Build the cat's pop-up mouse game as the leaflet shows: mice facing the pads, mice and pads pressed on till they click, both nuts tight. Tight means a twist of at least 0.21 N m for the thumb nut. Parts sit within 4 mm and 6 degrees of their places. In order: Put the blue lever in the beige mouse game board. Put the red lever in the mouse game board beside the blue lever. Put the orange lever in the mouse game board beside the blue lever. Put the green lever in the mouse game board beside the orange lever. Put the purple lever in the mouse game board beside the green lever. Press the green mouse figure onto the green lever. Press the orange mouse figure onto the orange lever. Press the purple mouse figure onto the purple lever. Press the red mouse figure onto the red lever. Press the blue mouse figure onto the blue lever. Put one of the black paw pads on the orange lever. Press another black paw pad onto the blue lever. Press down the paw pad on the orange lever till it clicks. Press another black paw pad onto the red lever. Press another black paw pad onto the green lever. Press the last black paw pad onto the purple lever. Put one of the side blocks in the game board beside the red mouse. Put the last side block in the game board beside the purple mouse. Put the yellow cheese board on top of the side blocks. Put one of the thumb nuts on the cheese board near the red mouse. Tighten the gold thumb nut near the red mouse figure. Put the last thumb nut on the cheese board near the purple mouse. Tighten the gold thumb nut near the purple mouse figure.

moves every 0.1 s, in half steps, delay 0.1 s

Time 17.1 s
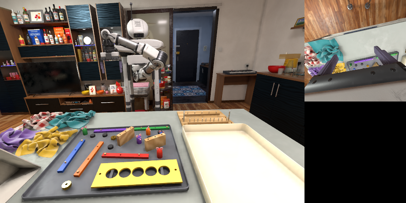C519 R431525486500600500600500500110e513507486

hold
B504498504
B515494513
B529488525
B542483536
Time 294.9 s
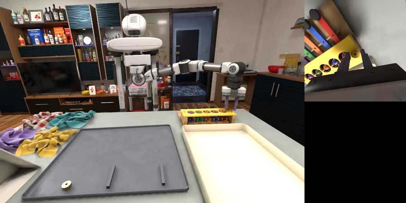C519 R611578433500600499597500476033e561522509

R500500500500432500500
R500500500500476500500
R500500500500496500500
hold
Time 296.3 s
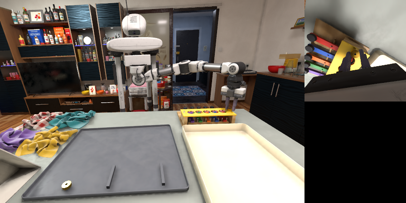C519 R611578433500600499559499419026e561523509

R500500498500616500500
R500500498500618500500
R500500498500618500500
R500500498500616502500
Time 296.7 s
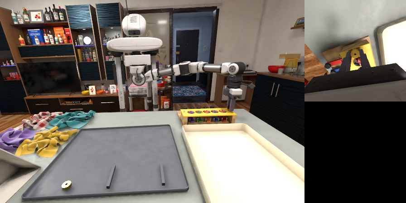C519 R611578433500600499476499403026e561525509

R500500498500616502500
R500500498500618500500
R500500498498618500500
R500500498498616500500
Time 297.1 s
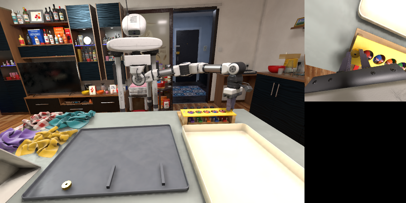C519 R611578433500600500410500456026e562527509

R500500498498616500500
R498500498500616502500
R498500498500618502500
R498500498500618502500
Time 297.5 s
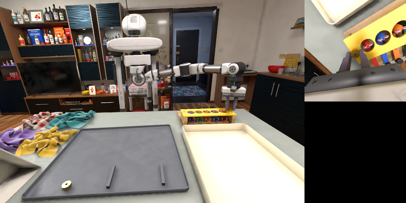C519 R611578433500600500408500539026e562528509

R498500498500616502500
R498500498500616502500
R498500498500618502500
R498500498500618502500
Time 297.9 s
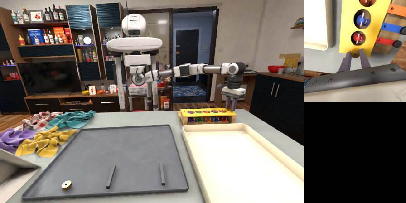C519 R611578433501600500471501596026e562529509

R498500498500616502500
R498500500500616502500
R498500500500610500500
R498500500500568500500
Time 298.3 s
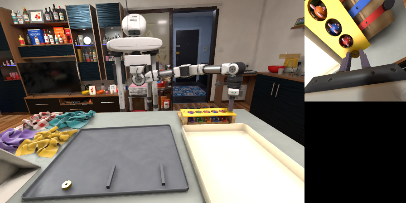C519 R611578433501600499554500584026e562530509

R498500500500524500500
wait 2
R498500500500500500515
R498500500500500500507
hold
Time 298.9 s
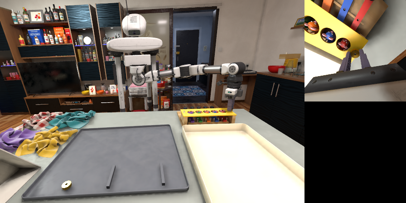C519 R611578433501600499570500571026e562530509

hold
hold
hold
R502500500500492500500
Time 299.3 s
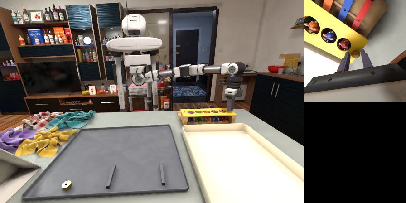C519 R611578433501600499570500571033e562530509

R500498500500456500500
R500498500500416500500
R500500500500396500500
R500500500500392500500
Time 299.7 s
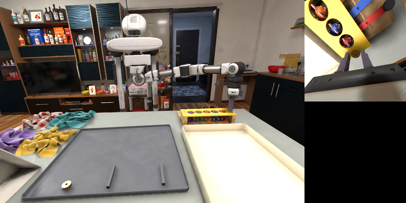C519 R611578433501600499535500594033e562530509

R500500500500392500500
R500500500500394500500
R500500500500394500500e500506500
R500500498500392500500
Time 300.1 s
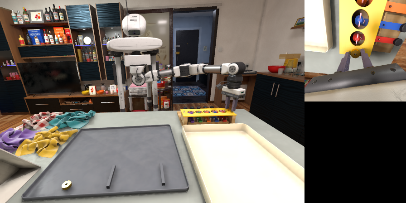C519 R611578433501600500457500590033e562529509

R500500498500392502500
R500498500500394500500
R500500500500394500500
R500500500500394500500
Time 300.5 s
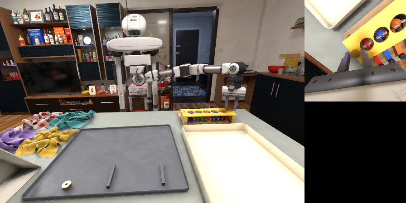C519 R611578433500600500405500532033e562529508

R500500500500392500500
R500500500500392500500
R500500500500394500500
R500500500500394500500
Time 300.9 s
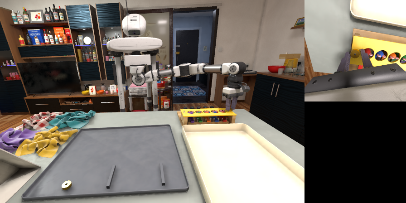C519 R611578433499600499411499454033e562528508

R500500500500392498500
R500500500500392500500
R500500500500394500500
R502500500502394500500
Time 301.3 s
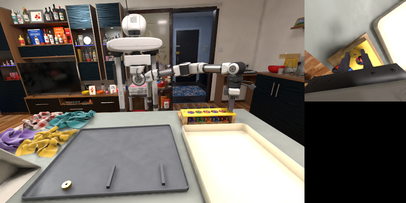C519 R611578433500600499471499404033e562527509

R500500500502392500500
R500500500500400500467
R500500502500438500500
R500500502500478500500
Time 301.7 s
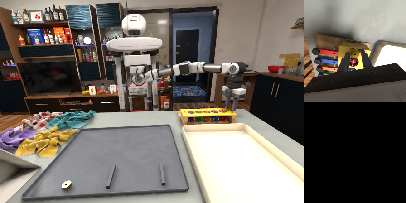C519 R611578433500600499543499410033e561525508

hold
hold
hold
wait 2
R500500498500548500500
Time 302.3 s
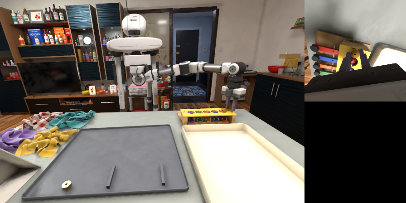C519 R611578433500600499546499411026e561525509

R500500498500596500500
R500500498500614500500
R500500498498616500500
R500500498498618500500
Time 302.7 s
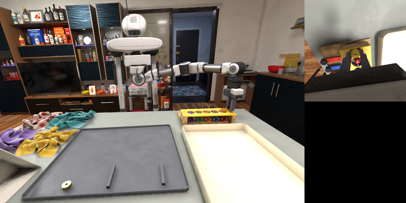C519 R611578433500600500493500400026e561526509

R500500498498618500500
R500500498498616500500
R500500498500616502500
R500500498500616502500
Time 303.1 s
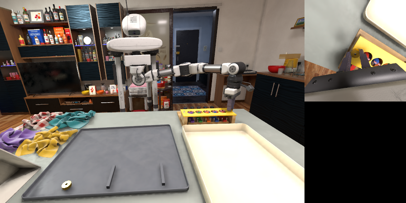C519 R611578433500600500419500441026e562527509

R500500498498616502500
R498500498498616502500
R498500498498616502500
R498500498500616502500
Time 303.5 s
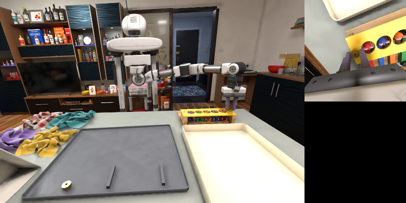C519 R611578433500600500403500524026e562528509

R498500498500618502500
R498500498500618502500
R498500498500610502500
R498500500500570500500
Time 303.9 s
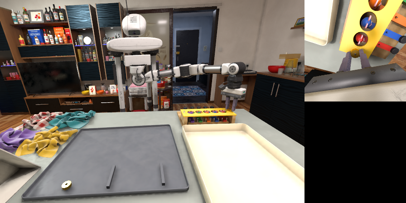C519 R611578433500600500454500589026e562529509

R500500500500528500500
hold
hold
R500500498500504500514
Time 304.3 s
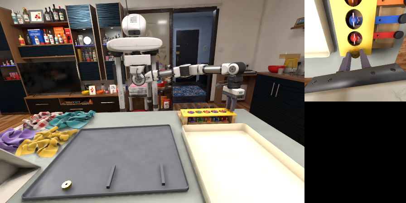C519 R611578433500600500483500598027e562530509

R500500498500504500506
hold
hold
hold
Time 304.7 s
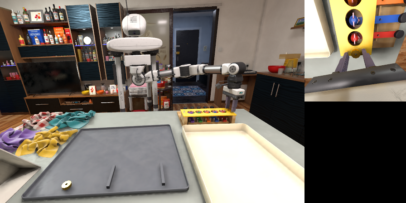C519 R611578433500600500484500599041e562530508

hold
hold
hold
R500482500
R494466498498498500510
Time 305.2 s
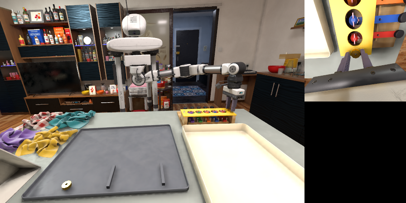C519 R611578433500600500484500599033e562530508

R469460484498496500500
R442466469498494500500
R415478451496490502500
R395492444494486504500
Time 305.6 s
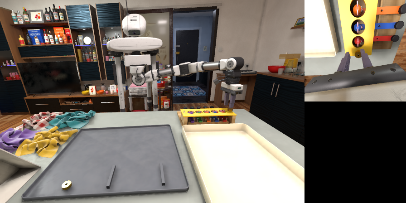C519 R604571429500600499482501598035e561526509

R387498440494484504500
R387500438494484504500
R385500438494484504500
R385500438492482506500
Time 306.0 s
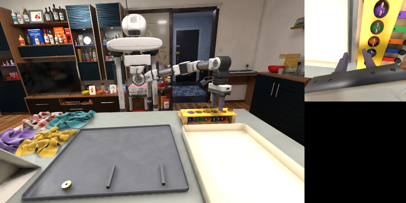C519 R581569417499600494471505596043e561525507

R385500438492482506500
R387500438492482506500
R387500438494482506500
R387500438494482506500
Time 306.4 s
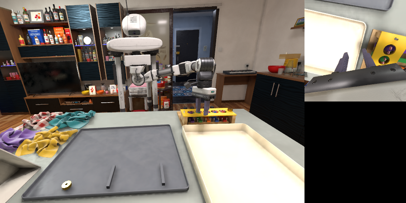C519 R556570403497599488458509590043e559524500

R385500438494482506500
R385498440492484506500
R387498440492484506500
R387500440494482506500
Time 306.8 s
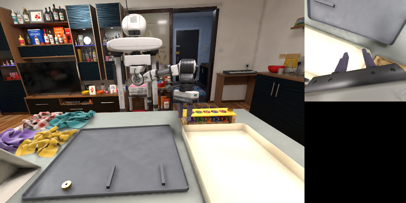C519 R532569389495598483446511583043e555523487

R387500438494482506500
R387500438494482506500
R387500438494484508500
R387500438492484508500
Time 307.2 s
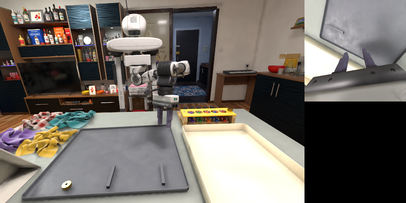C519 R507569376493597478435512575043e547522472

R387500440494482508500
R387498440494482508500
R387500438494484508500
R387500438492484508500
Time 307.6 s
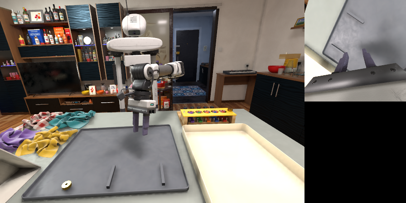C519 R483569363491596473425511565043e534522456

R387500438494484508500
R387500438494484508500
R387500438494484508500
R387500440494482508500
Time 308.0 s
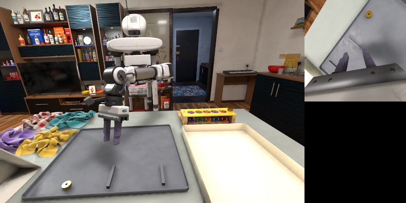C519 R458569349489594468417509555043e515522443

R387502440492482508500
R391508440492484508500
R417526451493484510500
R446544467493484510500
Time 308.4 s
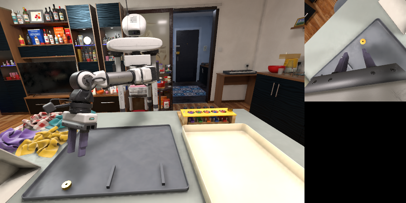C519 R434570336488592462410506544043e491525433

R477552483494486508500
R492546494496488508500
R500534498496492506500
R502520500496494504500
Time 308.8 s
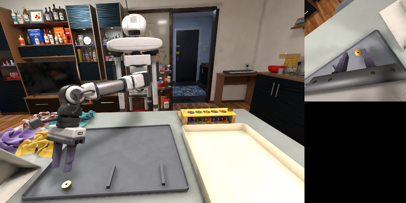C519 R426579332486590458406501534043e485531431

R502510500
hold
hold
hold
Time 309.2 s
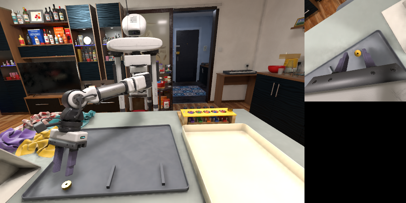C519 R426582332486589456405500531043e487532432

hold
R496514500502494500500
R494530500502486500500
R494542502500484500500
R498544500498486500500
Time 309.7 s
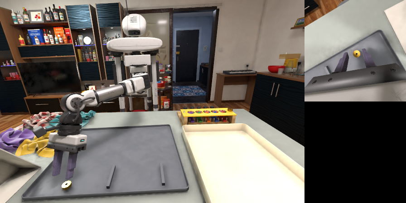C519 R425587331489589456403500525043e485533431

R500546500
R500546500500498500500
R500536502
R500522500
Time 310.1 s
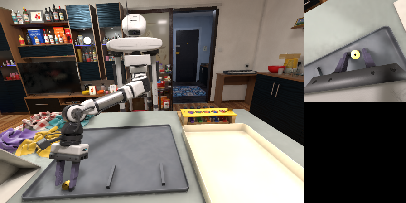C519 R425596332491589455402500520043e484537431

R500510500
hold
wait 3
R502502500
R502498500500500498460
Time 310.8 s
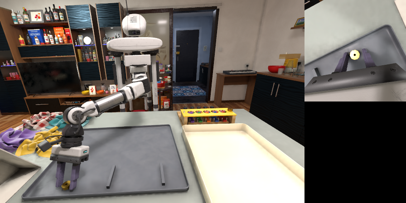C519 R425597332490589455402499520042e484538431

R502496500500500498460
R500496500500500500460
hold
hold
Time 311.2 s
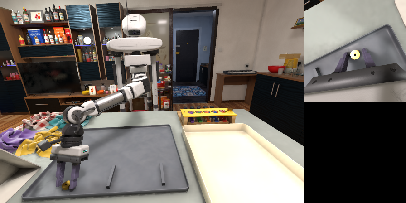C519 R425597332491589455402500520037e485538431

R500500498500500500471
hold
R500500500
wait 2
R500486500
